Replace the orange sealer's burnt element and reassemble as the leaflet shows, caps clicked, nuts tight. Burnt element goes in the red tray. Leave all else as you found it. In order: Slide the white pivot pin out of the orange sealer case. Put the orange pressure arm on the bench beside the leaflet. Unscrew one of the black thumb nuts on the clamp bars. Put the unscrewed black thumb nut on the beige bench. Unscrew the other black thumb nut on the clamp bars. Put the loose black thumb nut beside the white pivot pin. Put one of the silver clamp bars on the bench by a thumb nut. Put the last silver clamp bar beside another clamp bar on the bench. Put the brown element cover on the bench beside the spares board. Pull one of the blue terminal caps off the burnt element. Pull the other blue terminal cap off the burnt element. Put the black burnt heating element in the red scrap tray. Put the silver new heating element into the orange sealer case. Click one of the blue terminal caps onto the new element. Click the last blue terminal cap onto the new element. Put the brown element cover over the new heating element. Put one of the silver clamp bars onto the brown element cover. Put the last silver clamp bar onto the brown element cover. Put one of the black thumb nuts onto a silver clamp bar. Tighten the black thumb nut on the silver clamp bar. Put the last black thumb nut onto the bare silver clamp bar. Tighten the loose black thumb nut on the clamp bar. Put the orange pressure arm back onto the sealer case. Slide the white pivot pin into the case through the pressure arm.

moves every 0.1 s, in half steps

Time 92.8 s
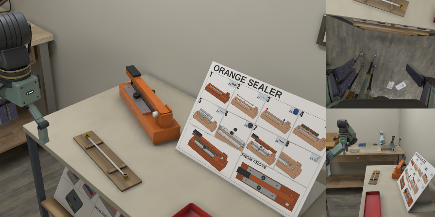C532 R420635440500600500579500438120e367616499

hold
B504500499
B514499497
B527498494
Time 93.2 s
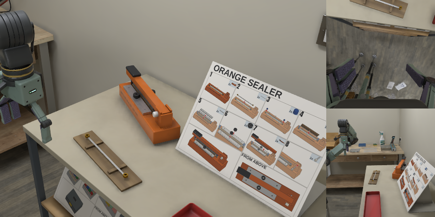C532 R423634441500600500578500438120e369616500

B540497491
B550496489
B556496488
B561496487
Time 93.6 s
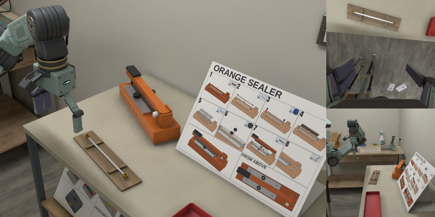C532 R437634452500600500577500436120e386616512

B562496486
B557496487
B551496489
B543497491
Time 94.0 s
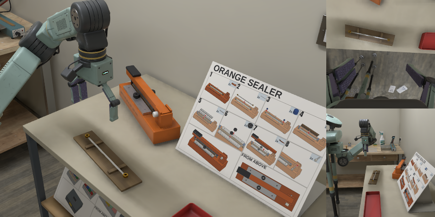C532 R459634466500600500574500432120e408616528

B532498493
B518499496
hold
hold
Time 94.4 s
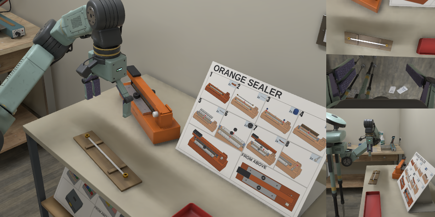C532 R465635470500600500573500432120e417616533

hold
hold
hold
hold
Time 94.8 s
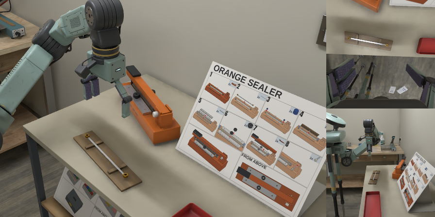C532 R464635469500600500573500432120e416616533

R507504511500492500460
R516510525500484500460
R526514538500476500460
R533516549500468500460
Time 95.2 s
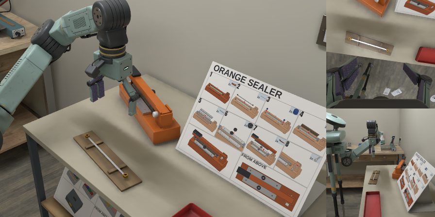C532 R469637476500600500582500443106e415617535

R537518553500466500466
R537520555500464500500
R537520553500464500500
R537520555500464500500
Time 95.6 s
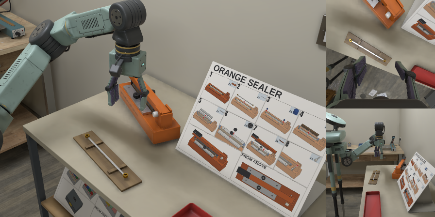C532 R477641488499600500595501468076e413619538

R538520557500464498500
R537518555502464498500
R537518555502464500500
R537520555500464500500
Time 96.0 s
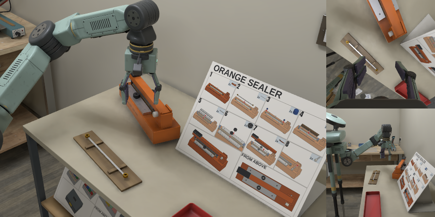C532 R485645500499600500600501495076e412620539

R537520555500464498500
R537518555502464498500
R537518553502464500500
R535520551500466500500
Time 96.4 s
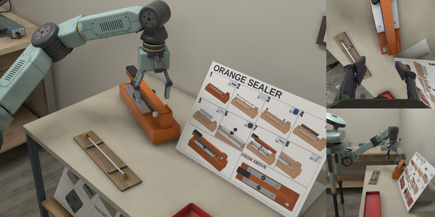C532 R492649511499600500598501519076e414622539

R530518545500470498500
R526514538502474498500
R521510528502482500500
R514506517500488500500
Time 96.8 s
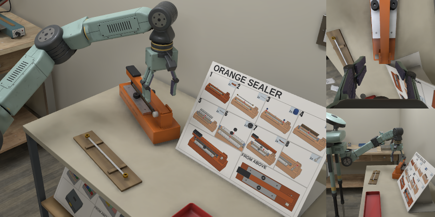C532 R498652520499600500593501538076e416623539

R505502510
hold
R500500500
hold
R502502500
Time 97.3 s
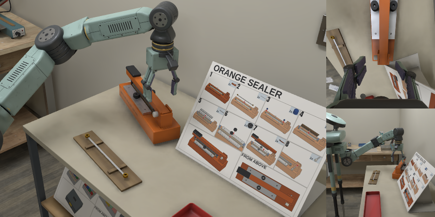C532 R499653521500600500591500540076e416624539

R504516498
R506534495502500500500
R506544495
R505546493500500498500
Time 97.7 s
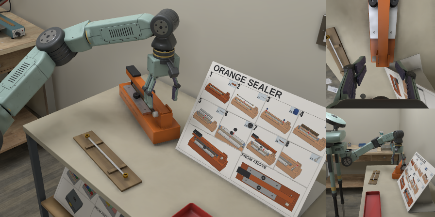C532 R500659520500600501592500540076e416626540

R504542498
R502536500
R498530498
R496520498
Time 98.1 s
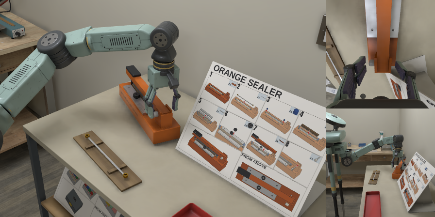C532 R500667520501600500591499540076e416630543

R494510497
R489504495
R489500495
R492498497
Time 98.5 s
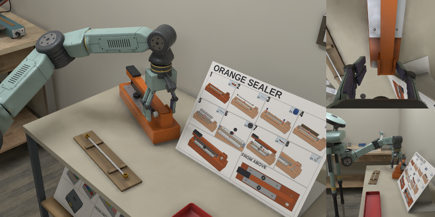C532 R498669519501600500591499541076e414630544

hold
R498500500
hold
hold
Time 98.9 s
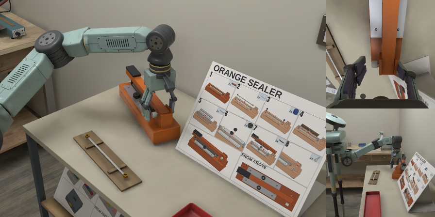C532 R498669519501600500591499540076e413630545

hold
R502486502
R506470501
R504454500500504500500
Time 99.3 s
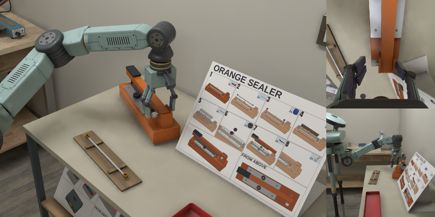C532 R498665519501600500591499541076e414629543

R500448500500508500500
R496460500502518500500
R496482496502528500460
R496496496500534502460
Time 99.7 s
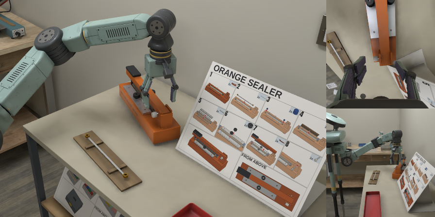C532 R498657519501600501596499528076e415626541

R496502498500536502460
R494504499500538500460
R494504499500538500467
R494502499500536500500
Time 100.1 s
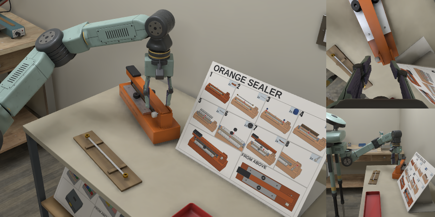C532 R496658518500600501600500499046e415628542

R494504497500536500500
R496504496500536500500
R496504498500536500500
R494502499500536500500
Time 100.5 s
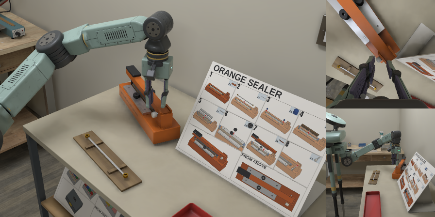C532 R495658518501600500597500475030e415630544

R494502499500536500500
R494504497500538500500
R496504496500536502500
R496504498500538502500
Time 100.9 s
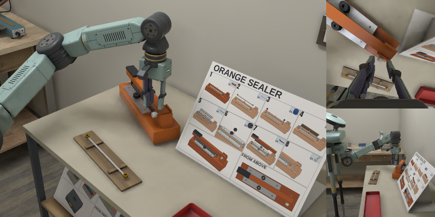C532 R494659517500600500584500446030e415632545

R494504497500538500500
R494504497500536500500
R494502499500536500500
R496502498500536500500
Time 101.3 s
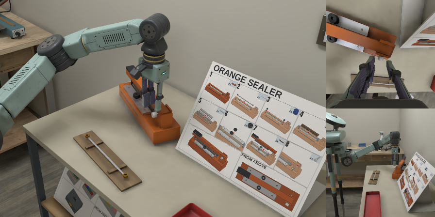C532 R493660516500600500566500425030e415634546

R494502499500536500500
R496504496500532500500e496500502
R496504498500526500500e492490501
R496502498500518500500e490484499
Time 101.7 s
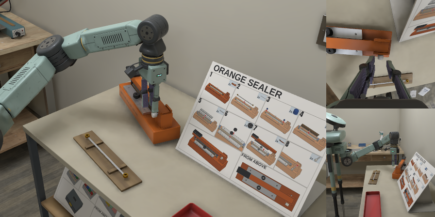C532 R492661516500600500545500411030e414634547

R498500498500512500500
Re496490498
hold
hold
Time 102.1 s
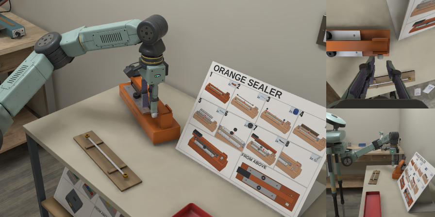C532 R491661516500600500540500408030e412632546

hold
R500516500
R498532500
R498534502
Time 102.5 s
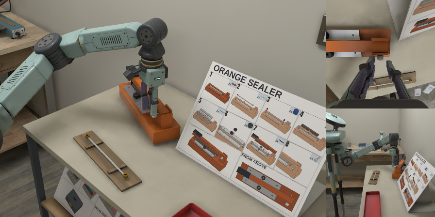C532 R491664516501600500540500409030e412634547

R500526500
R500516500
hold
hold
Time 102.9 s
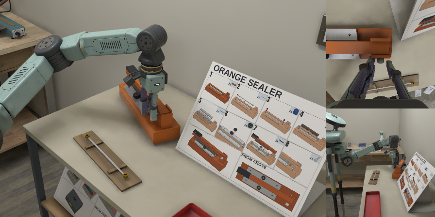C532 R491668516500600500540500409030e412635549

R500500500500500500482
hold
hold
hold
